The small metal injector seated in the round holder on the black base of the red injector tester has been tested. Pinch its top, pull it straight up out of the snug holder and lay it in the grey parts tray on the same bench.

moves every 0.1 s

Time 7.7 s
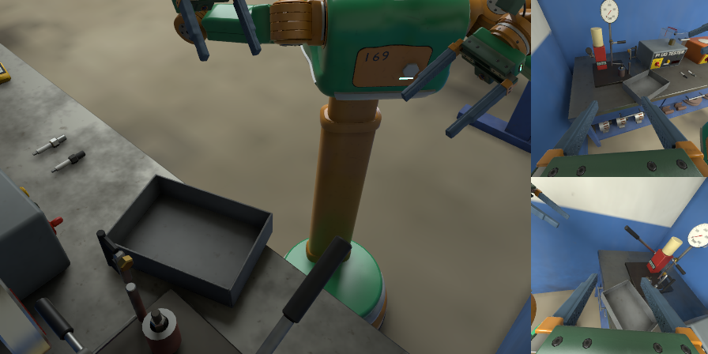C546 R481603410535549420415481451080e458621471 L555613386426549454443491581080e630623412

R501500501 L501500501
R499501497501502499500
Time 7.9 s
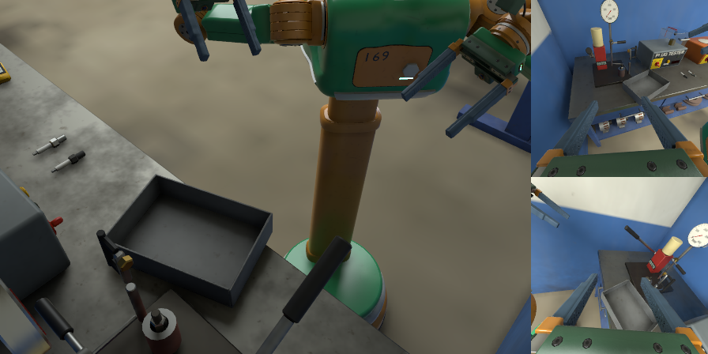C546 R481603410535549420415481451080e458621471 L555613386426549454443491581080e630623412

R496503490502505498500
R494506481504508497500
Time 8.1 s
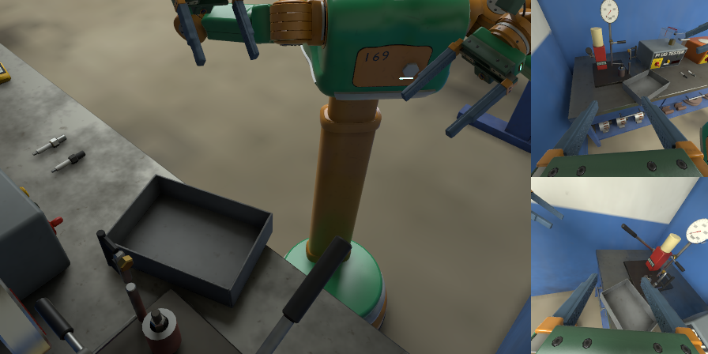C546 R480604407532550420412484455080e458621471 L555613386426549454443491581080e630623412

R492509473505512495500
R490512466505515495500
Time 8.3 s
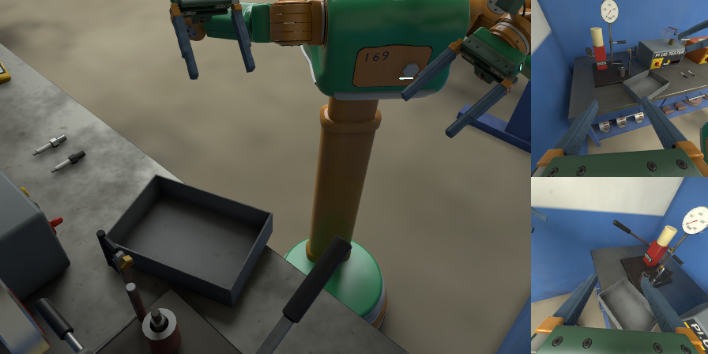C546 R477606400527553419408490463080e458619471 L555613386426550454443491581080e630623412

R490515462505516495500
R492519460505517495500
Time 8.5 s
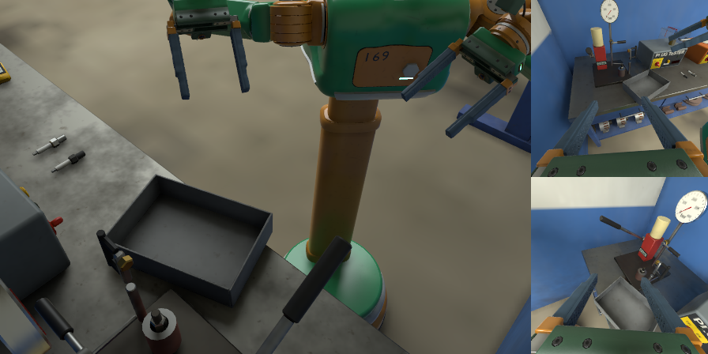C546 R475610391519556419404495474080e457616470 L555613386426550454443491581080e630623412

R494521459505518496500e491484484
R495522459504519497500e489485477
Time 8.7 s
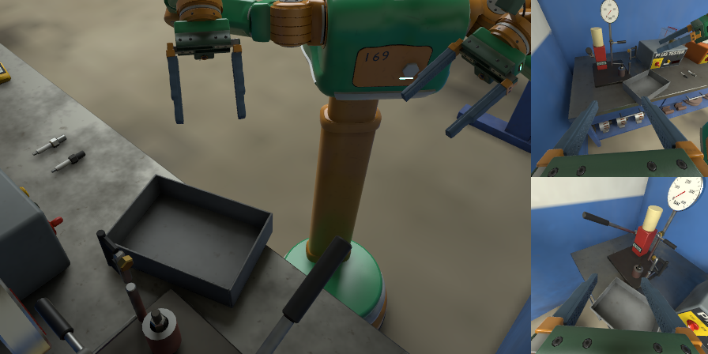C546 R474614382510559420401499487080e455613466 L555613386426550454443491581080e630623412

R496523459503519498492
R497525459503519499500
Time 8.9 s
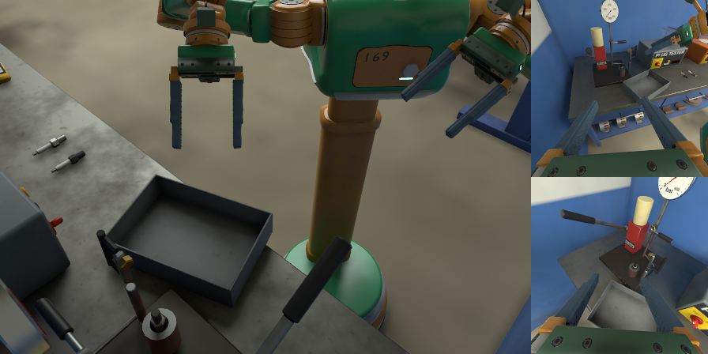C546 R472620372499562422400500501072e452609460 L555613386426550454443491581080e630623412

R498527459502519499488
R497529460501519499500
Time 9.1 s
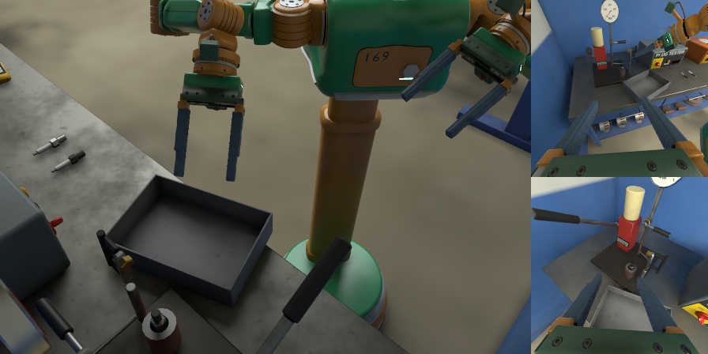C546 R471626363488564424401500516064e451606449 L555613386426550454443491581080e630623412

R496530461501519499492
R494531462501520499500
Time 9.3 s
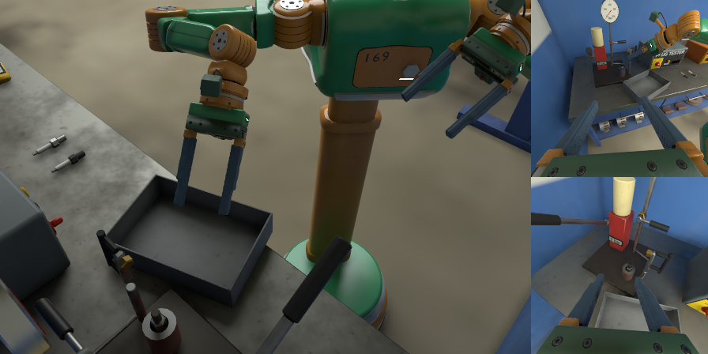C546 R470633354478565428405500530056e452607438 L555613386426550454443491581080e630622411

R493532463501520500492
R491532467501519500500
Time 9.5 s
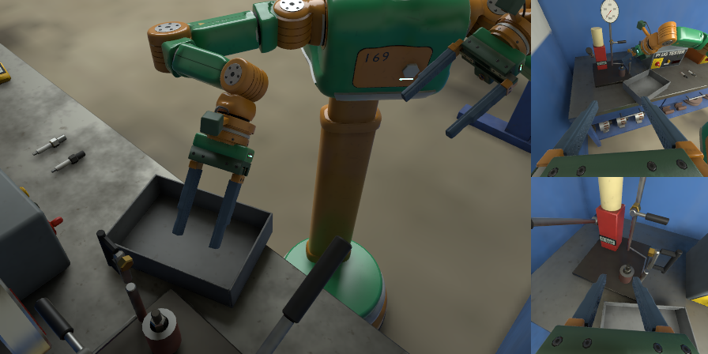C546 R468640346467566433410500543048e455609427 L555613386426550454443491581080e630622411

R489531471502517499500
R488527477501515499500
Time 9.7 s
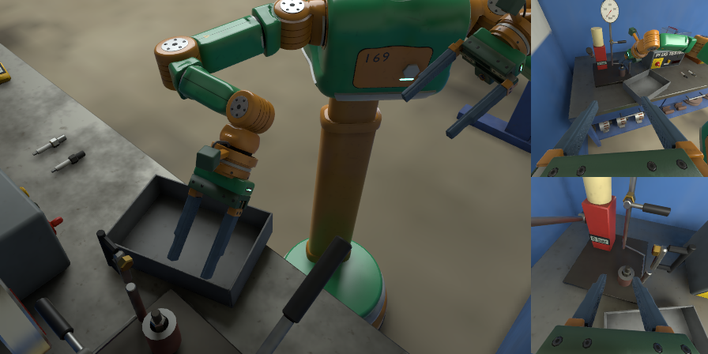C546 R465647339460568439416499554048e459611419 L555613385426550454443491581080e630622411

R489522483501513499500
R491516489501509499500e511502485
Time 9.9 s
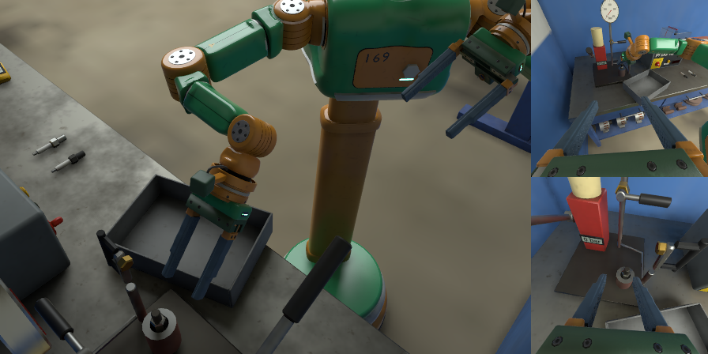C546 R463651336455569443421499561048e462613414 L555613386426550454443491581080e630622411

R493511494500506499500
R496505497500504499500
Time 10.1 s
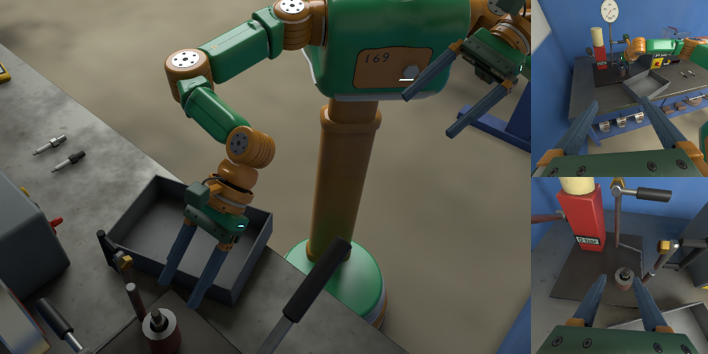C546 R461653334453570445424500565048e464613412 L555613386426550454443491581080e630622411

R499501499500502500500
hold
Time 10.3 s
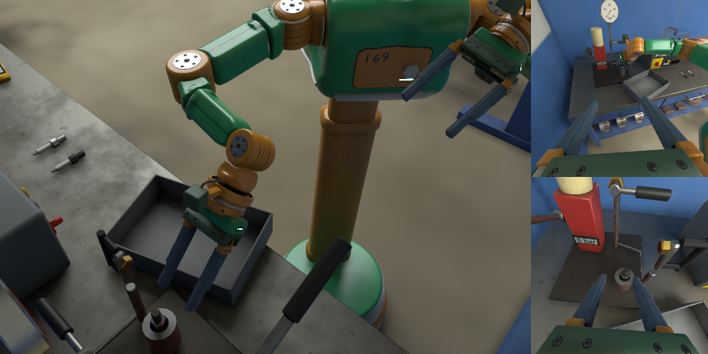C546 R461653334453570446424500565048e465613411 L555613386426550454443491581080e630622411

hold
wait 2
R501499502
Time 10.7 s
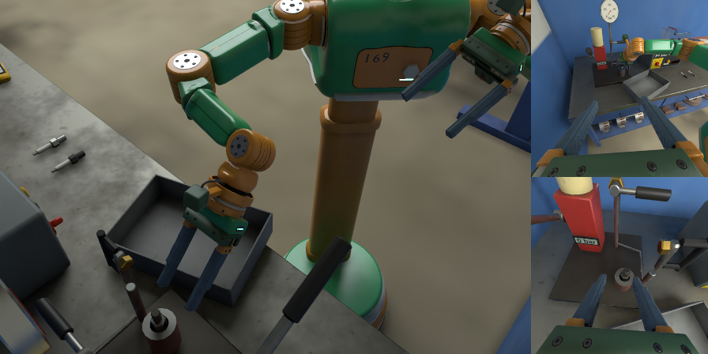C546 R461653334453569446424500565048e465613411 L555613386426550454443491581080e630622411

hold
hold
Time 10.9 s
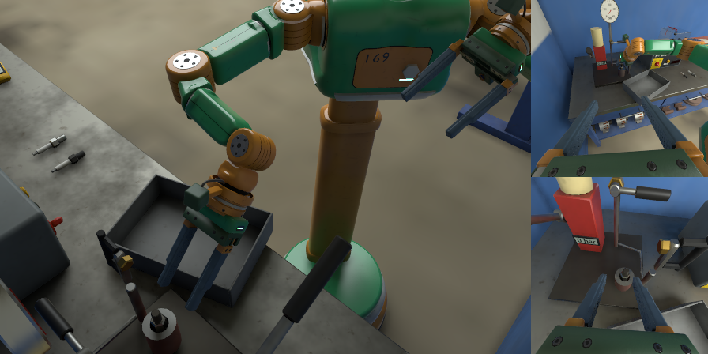C546 R461653334453569446424500565048e464613411 L555613386426550454443491581080e630622411

R500500501500500500495
R496503500
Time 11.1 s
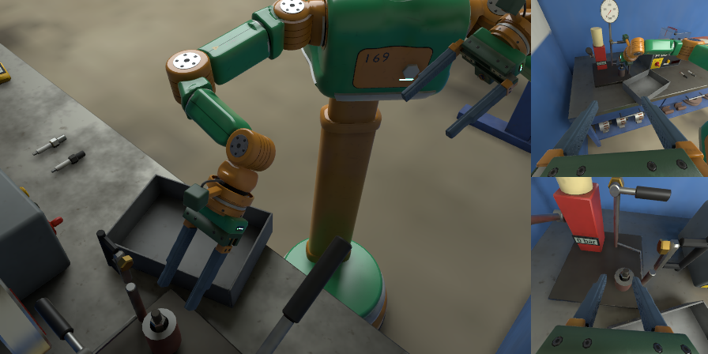C546 R461654334453570446424500565043e464613411 L555613386426549454443491581080e630622411

R490507498499500500493
R486510497
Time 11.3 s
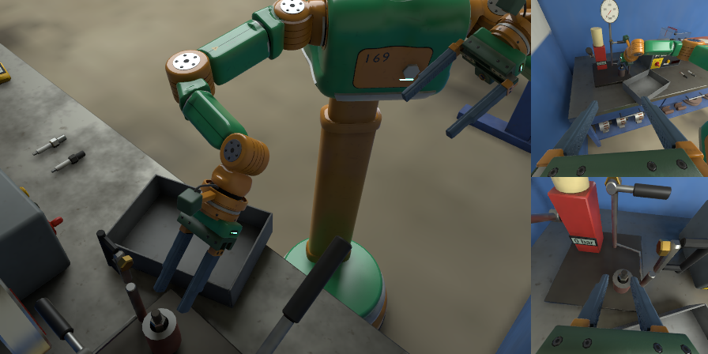C546 R458656333453569445424500565040e464614412 L555613386426549454443491581080e630622411

R485512495500500500497
R488512494
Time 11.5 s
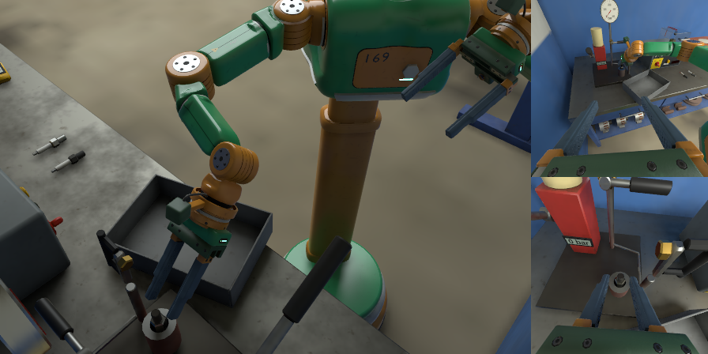C546 R455658332453569446424500565037e464615412 L555613386426550454443491581080e630622411

R492511494500500500497
R495507496
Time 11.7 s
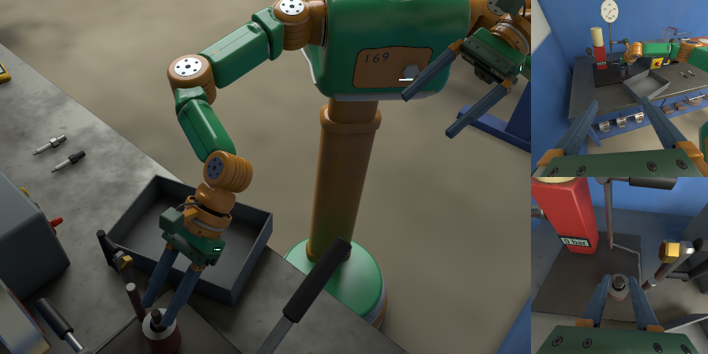C546 R453660330453570446424500565034e465616411 L555613386426550454443491581080e630622411

R497504498
hold
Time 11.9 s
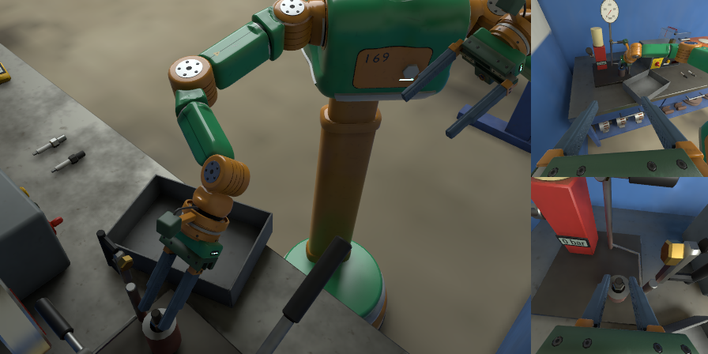C546 R452662330453570446424500565034e465616411 L555613386426550454443491581080e630622411

R501500501
R501499501499499500466
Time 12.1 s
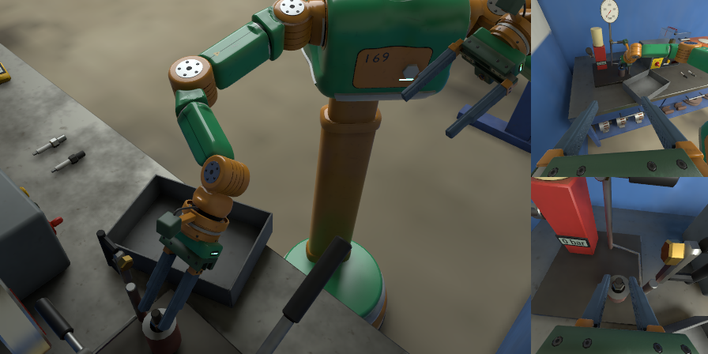C546 R452662330453569446424500565034e465616411 L555613386426550454443491581080e630622411

hold
R501499501500500500500
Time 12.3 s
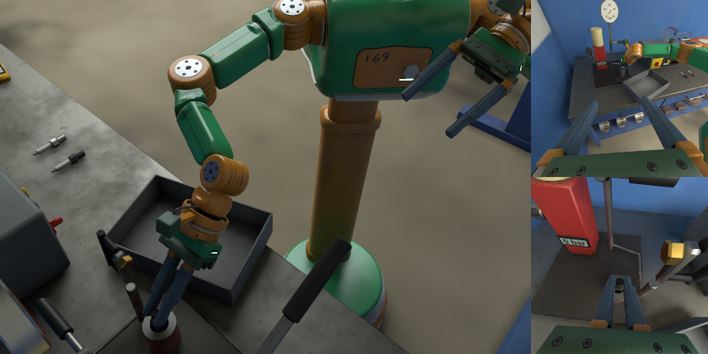C546 R452661329454569445424501565013e465616411 L555613386426550454443491581080e630622411

hold
hold
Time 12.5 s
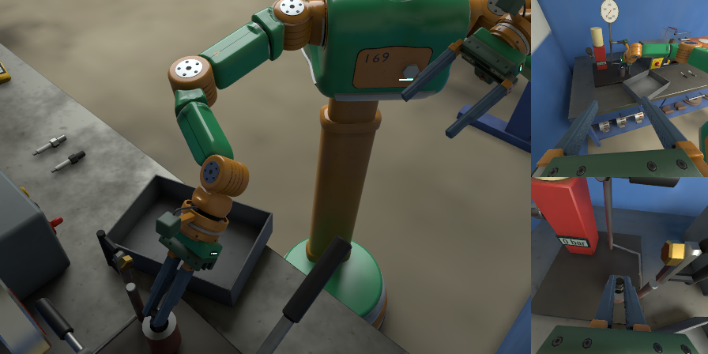C546 R452661329453569445424500565013e465616411 L555613386426550454443491581080e630622411

R501495502
R501489502
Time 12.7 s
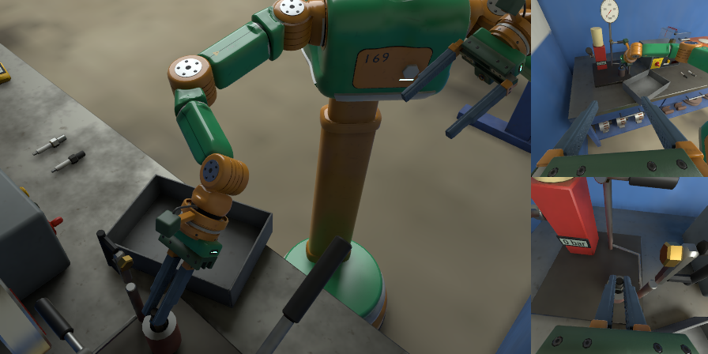C546 R452660330453569445424500565013e465616411 L555613385426550454443491581080e630622411

R501481501
R501474501
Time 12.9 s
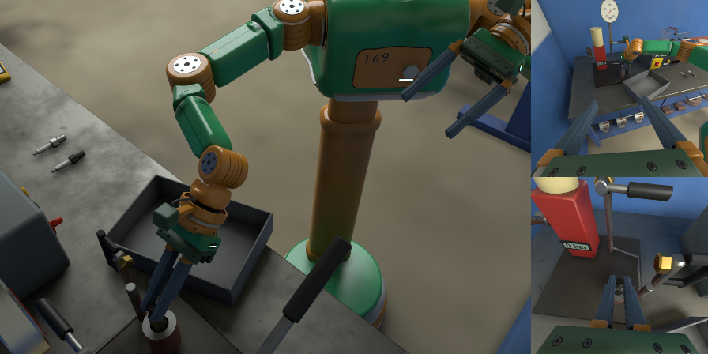C546 R452656329454570445424500565013e465615411 L555613386426550454443491581080e630622411

R501469501
R501467501499500501500
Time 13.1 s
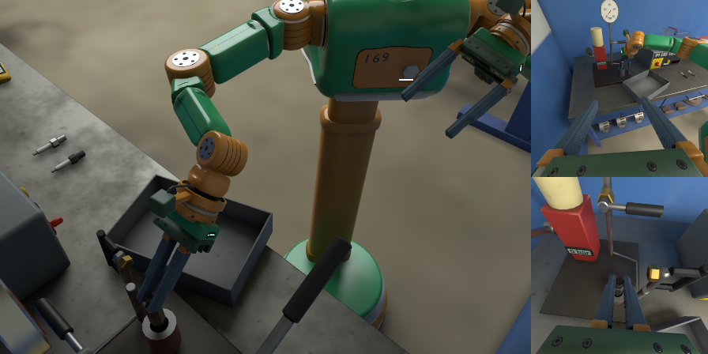C546 R452649330454570445424501565013e464613411 L555613386426550454443491581080e630622411

R501471500
R500477500
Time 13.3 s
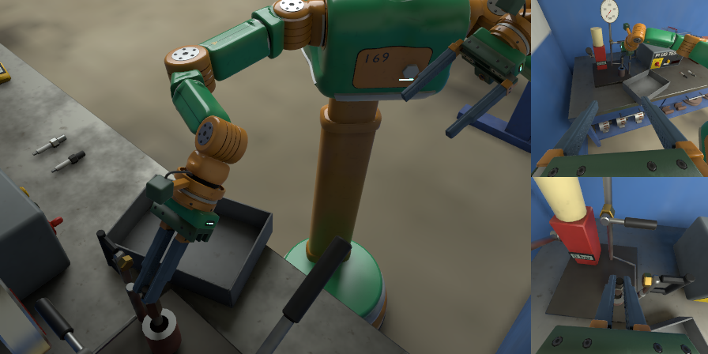C546 R452643329454569445424501565013e465611411 L555613386426550454443491581080e630622411

R501487501
hold
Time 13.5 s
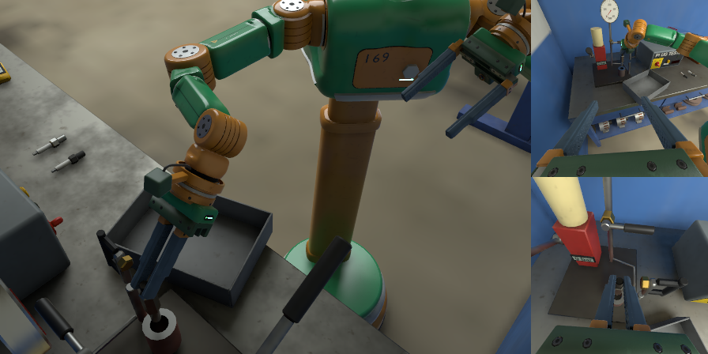C546 R452642330453569445424501565013e465610410 L555613386426550454443491581080e630622411

R501499501
hold
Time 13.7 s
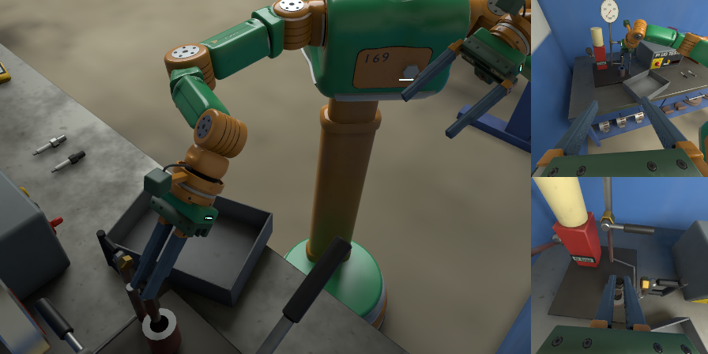C546 R452642329453569445424501565013e465610410 L555613386426550454443491581080e630622411

R502498502
R505497506498501497500
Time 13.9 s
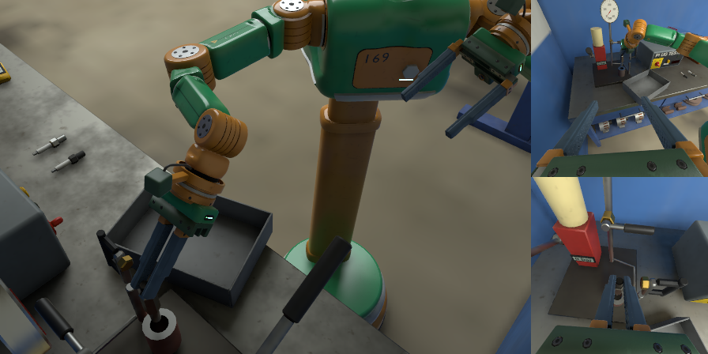C546 R452641330454569445424501565013e465609410 L555613385426550454443491581080e630622411

R507497511495503493500
R508498516493505489500
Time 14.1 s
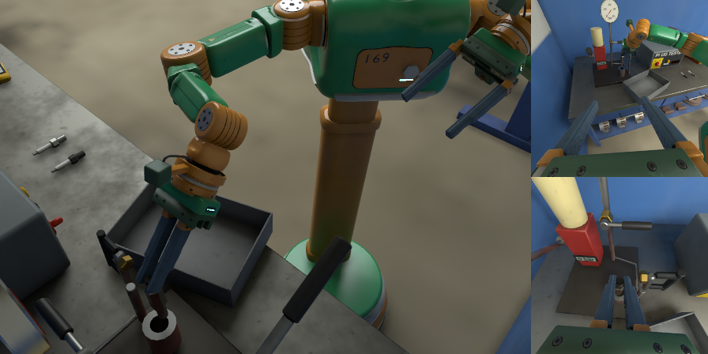C546 R454641332457570443426509567013e463610412 L555613385426550454443491582080e630622411

R509498519492506486500
R508499521492506485500
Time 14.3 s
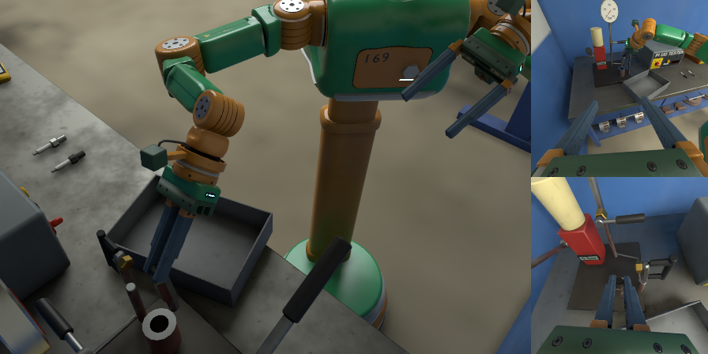C546 R456641336462570440431522569013e460610417 L555613386426550454443491582080e630622411

R507501522492506484500
R506503523493507483500
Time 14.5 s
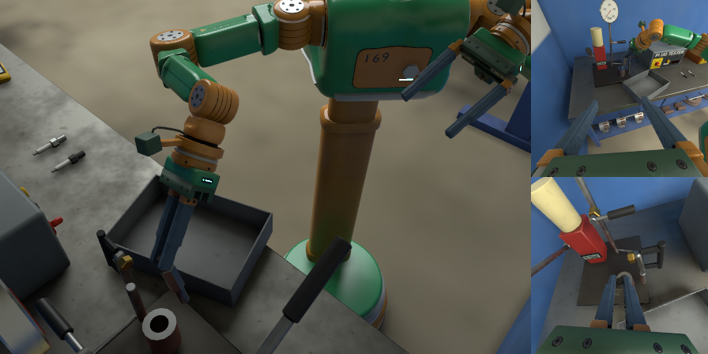C546 R457641340467571437435531570013e457610422 L555613386426550454443491582080e630622411

R504504523494507483500
R503504522495507483500
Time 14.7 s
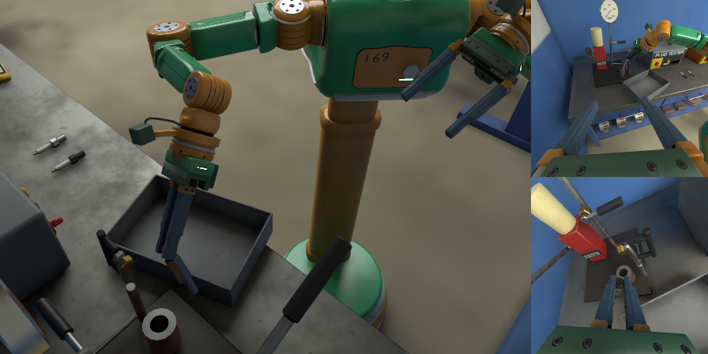C546 R458643345474571435446545571013e454610429 L555613386426550454443491582080e630623411

R502505523496507482500
R501507523497507482500
